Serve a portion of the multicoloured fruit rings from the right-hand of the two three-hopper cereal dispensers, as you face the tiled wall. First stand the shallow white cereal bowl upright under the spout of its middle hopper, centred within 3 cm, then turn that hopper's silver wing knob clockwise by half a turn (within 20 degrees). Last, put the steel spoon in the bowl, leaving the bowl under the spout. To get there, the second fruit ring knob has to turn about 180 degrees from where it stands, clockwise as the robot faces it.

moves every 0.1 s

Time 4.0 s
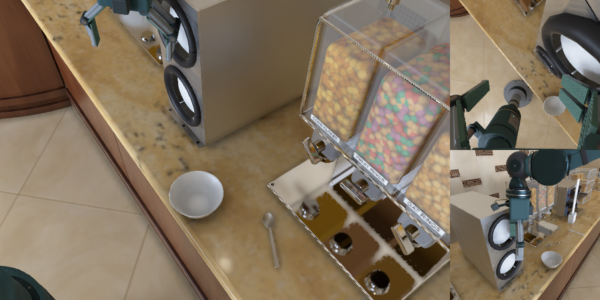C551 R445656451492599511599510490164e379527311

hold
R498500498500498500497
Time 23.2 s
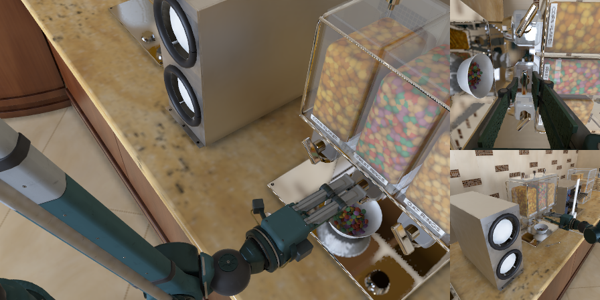C551 R562688366583502555502400501035e431556317

R489501493500499501500
R486503491500498503500
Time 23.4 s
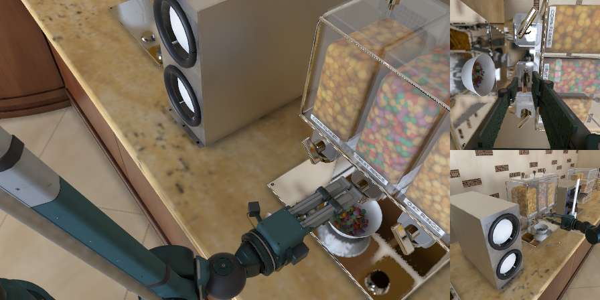C551 R559688364583503556503400501035e430556316

R482505490499497506500
R482508491498495510497
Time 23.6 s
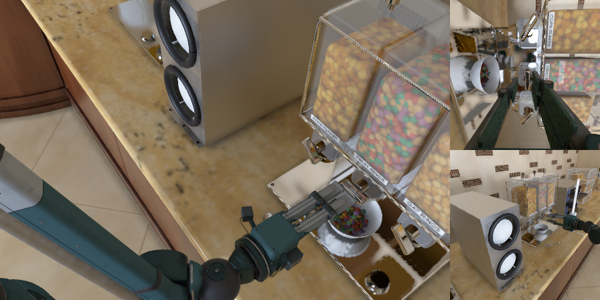C551 R555690362581508558508400502035e427555315

R483511493497494514500
R486514495497494518500
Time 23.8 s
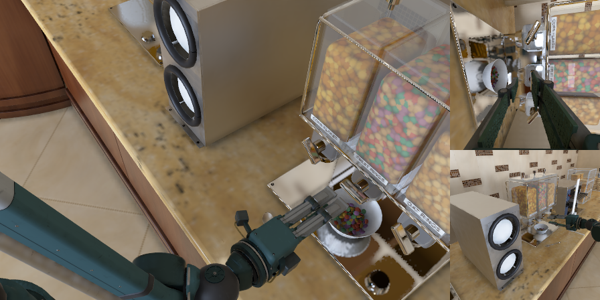C551 R552692361576518562520402505035e420552313

R486515495496495521500
R487516495494496523495
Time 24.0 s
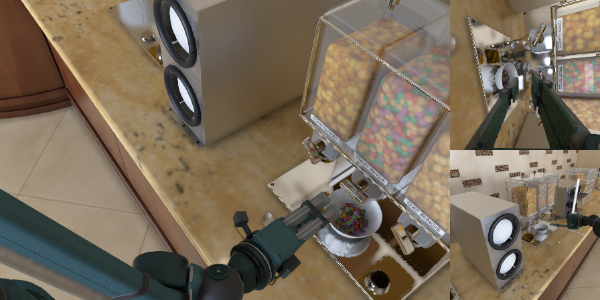C551 R549696360570532564535407509030e411550312

R486516496493497525500
R486515496492498526500
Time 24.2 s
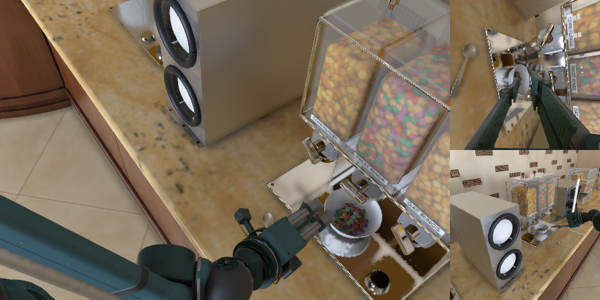C551 R546700359560548564553416514030e403548311

R486515496491500526500
R487515495490502526500
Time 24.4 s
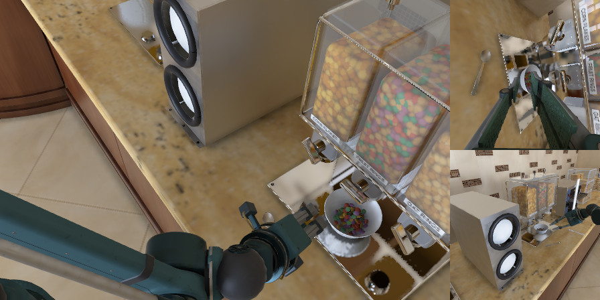C551 R543702358552560561565426518030e397548312

R487515495488504526500
R486515495486505525497
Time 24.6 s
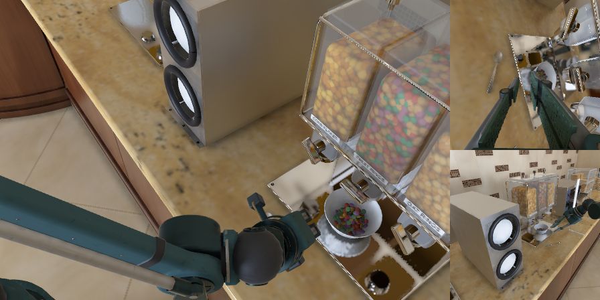C551 R539706357537577552582446522030e394547312

R486516496483506524500
R486516495482508523500
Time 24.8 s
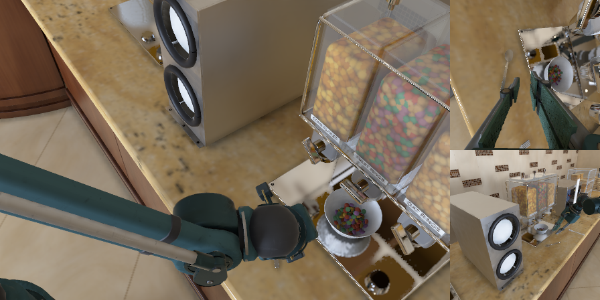C551 R536710356524589539591465523027e395547313

R487518496480509521500
R488520496479510518500
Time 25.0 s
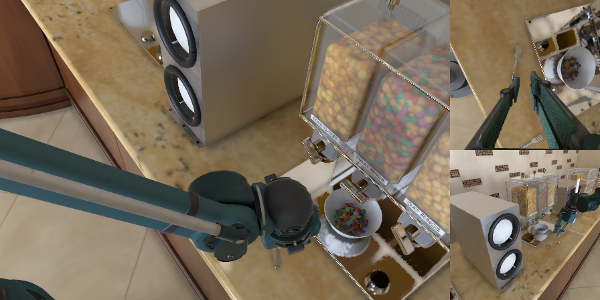C551 R533714354512596524596483520027e399548314

R489519497481509513500
R490517497484508510500
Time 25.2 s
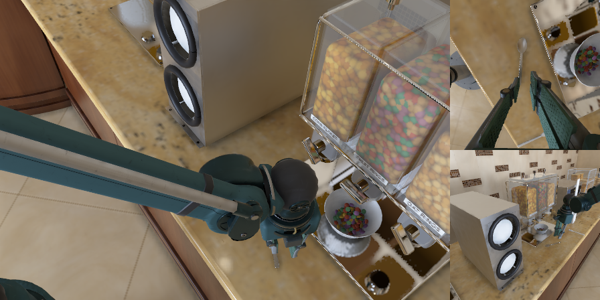C551 R530718353505599510599493514027e404549317

R493513499488506507500
R497510500492503504500
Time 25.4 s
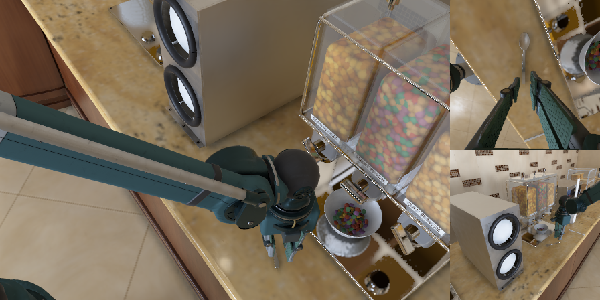C551 R529720353501600502599499510027e408550319

R498505501
hold
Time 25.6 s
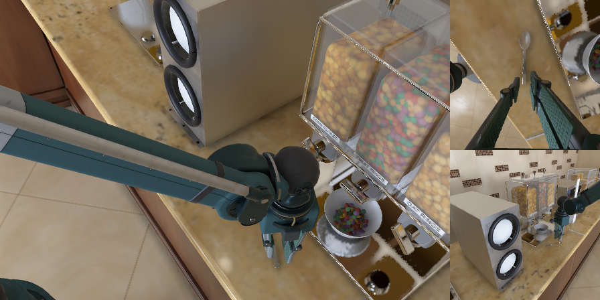C551 R529721353500600500600500510027e410550320

R499500500
R500501500500500500500
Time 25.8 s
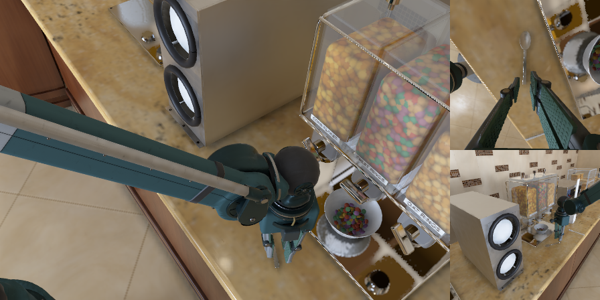C551 R529721353500600500600500510027e410550320

hold
R500504500
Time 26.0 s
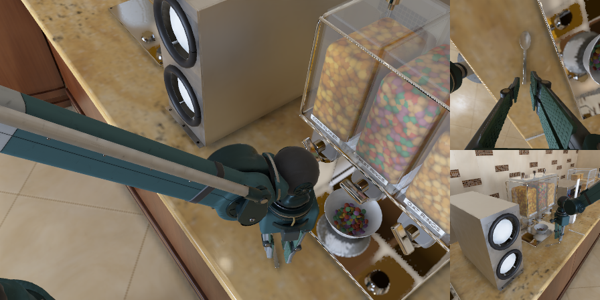C551 R529722353500600500600500510027e410550320

R500508499
R500513498
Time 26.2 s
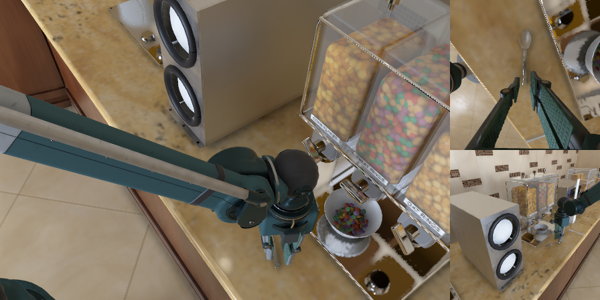C551 R529724353501600500600499510027e411550320

R499517497500501500500
R500516498
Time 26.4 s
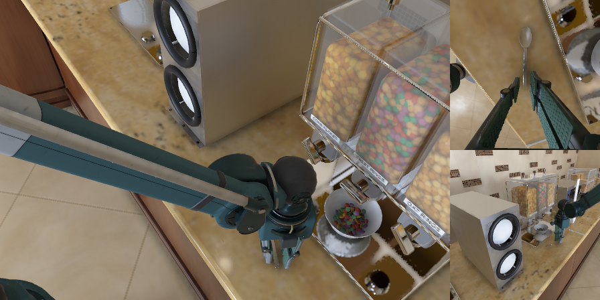C551 R529728352501600500600499509027e414551321

R500513499
R500509500
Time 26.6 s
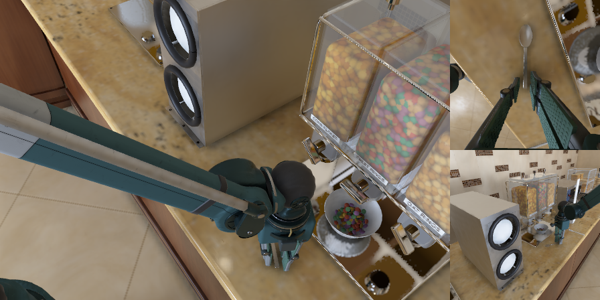C551 R529731352501600500600499509027e417552322

R500505500
hold
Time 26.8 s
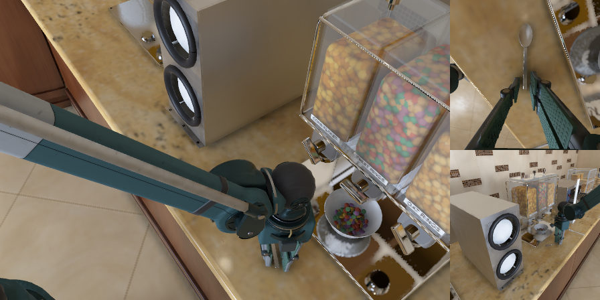C551 R529731352501600500600500509027e418552322

R500501500500500500473
hold
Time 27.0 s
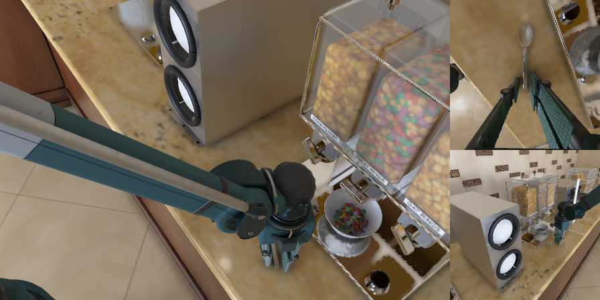C551 R529731352500600500600500509027e418552322

hold
hold
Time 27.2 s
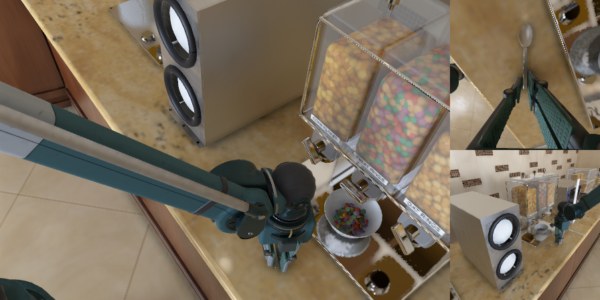C551 R529731352500600500600500509009e418552322

hold
hold
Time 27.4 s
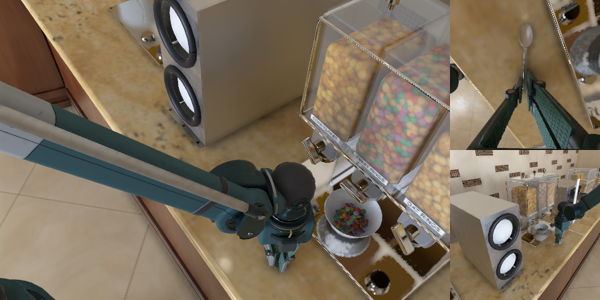C551 R529731352500600500600500509009e418552322

hold
hold
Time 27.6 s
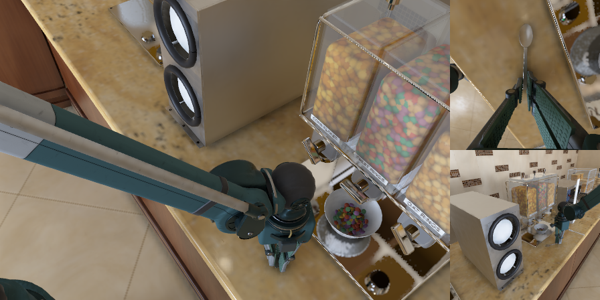C551 R529731352501600500600500509009e418552322

R500495500
R500488500
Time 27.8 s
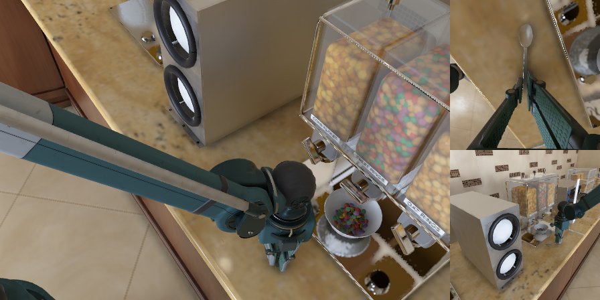C551 R529730352500600500600500509009e417552322

R502480499500500499500
R507474499501500496500
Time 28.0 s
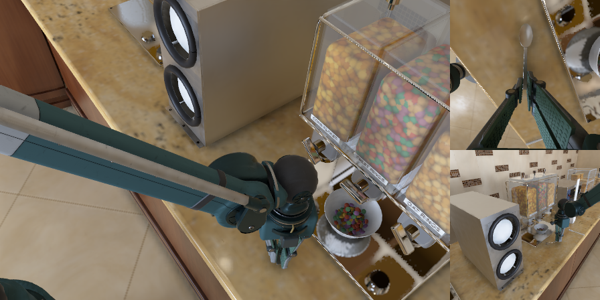C551 R530725352501600500600499509009e414551321

R514475498501499491500
R521478498502499485500
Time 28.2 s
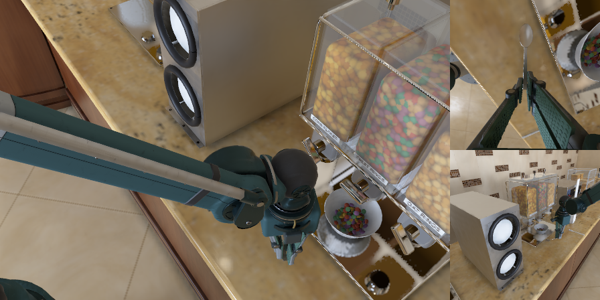C551 R533719351509600501599491510009e408550319

R526480497502499482500
R528481496502499480500
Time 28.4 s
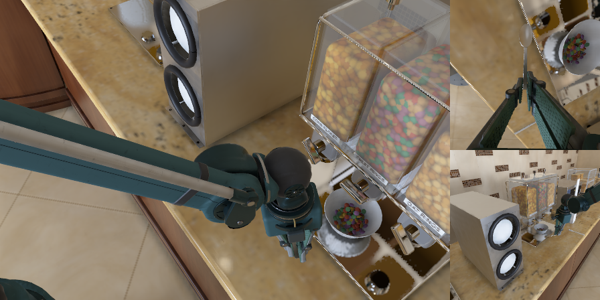C551 R539715350521598502597479510009e402549318

R530482497502499479500
R529483498502498479500
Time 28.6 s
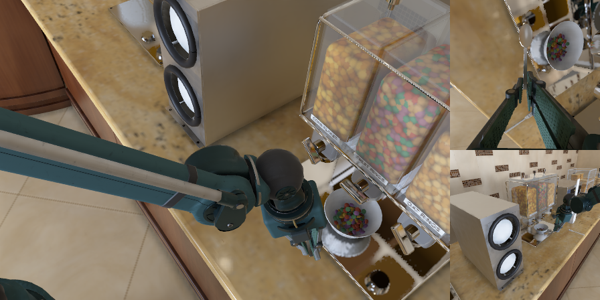C551 R546711350535594504593465510009e398548316

R531487499501498479500
R534491501501498479500
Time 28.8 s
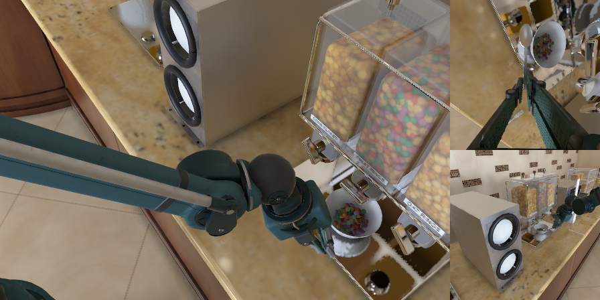C551 R553708350548588505587452512009e396548316

R535495503501498480500
R533498503501498482500
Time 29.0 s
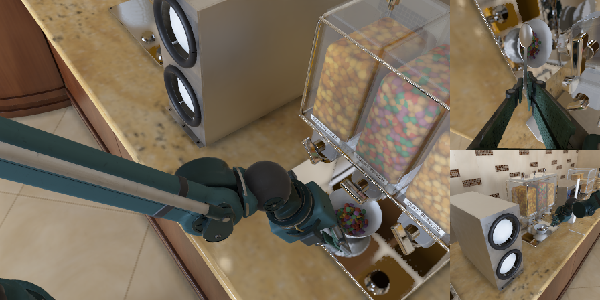C551 R561708350560580506579440512009e398548316

R525499503501498486500
R516499502500499491500
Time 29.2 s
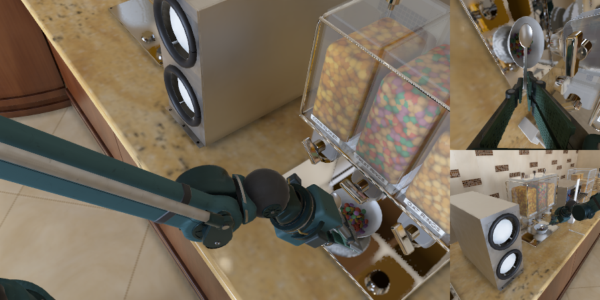C551 R565707351566575508573433513009e402549317

R507499501500499495500
hold
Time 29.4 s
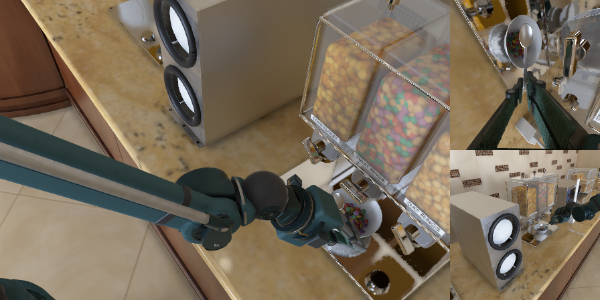C551 R567707351568573508571431514009e404549318

R500500500
hold
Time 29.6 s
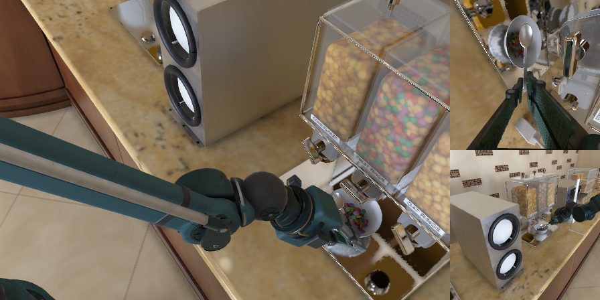C551 R567707351568573508571431514009e404549318

hold
hold
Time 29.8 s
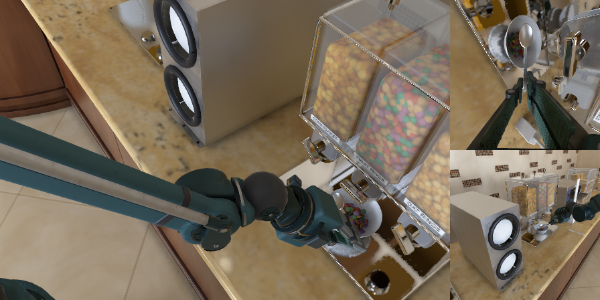C551 R567707351568573508571431514009e404549318

R503501502499500500500
R506503504497500500500
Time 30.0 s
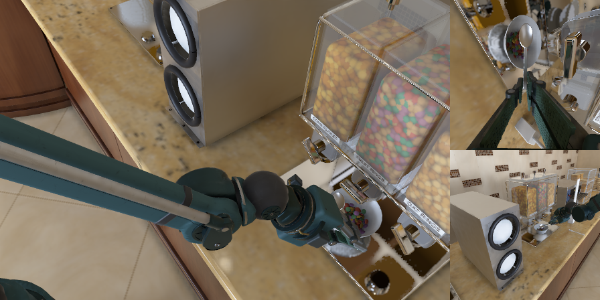C551 R567707351568573508571431514009e404549318

R508506506493500499500
R508506507491500499500
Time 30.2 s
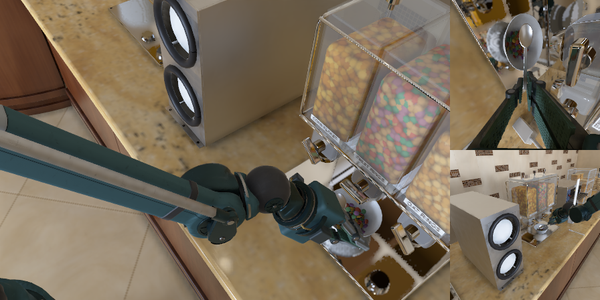C551 R569709353569572503571432519009e407550319

R507506506489501499500
R504506504489500499500
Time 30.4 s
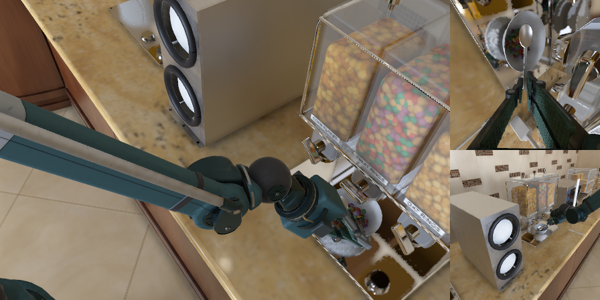C551 R571711354569572496570433525009e411550322

R501505503489500498500
R500505502490500498500
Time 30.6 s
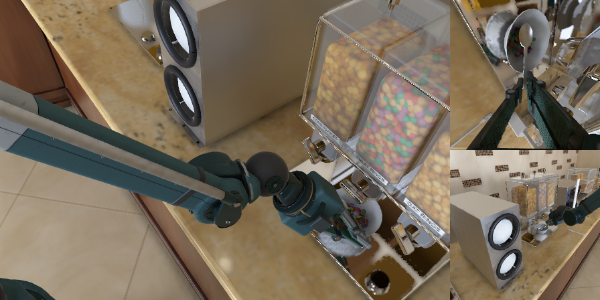C551 R571712354571570491569434530009e413551324

R500504502492501499500
R501502501495501499500
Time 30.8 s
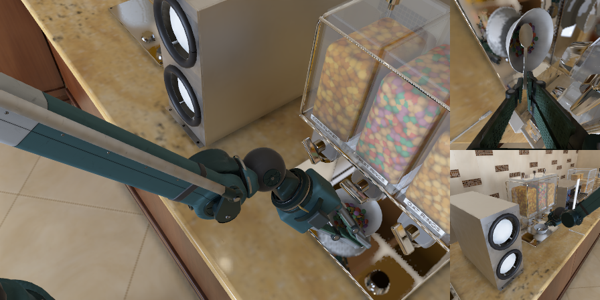C551 R571712355571569487569435533009e415552325

hold
hold
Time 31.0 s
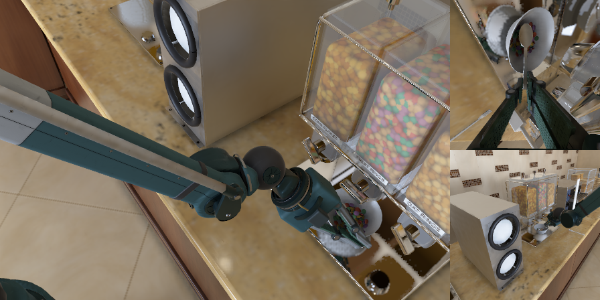C551 R571713355572568486568435534009e416552326

R499500500
hold
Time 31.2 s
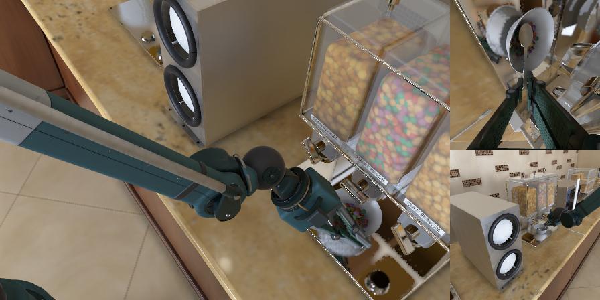C551 R571713355572568486568435534009e416552326

R500500500500500500514
R500500500500500500512
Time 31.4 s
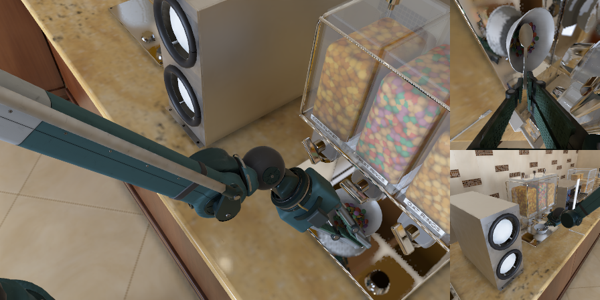C551 R571713355572568486568435534009e416552326

hold
hold
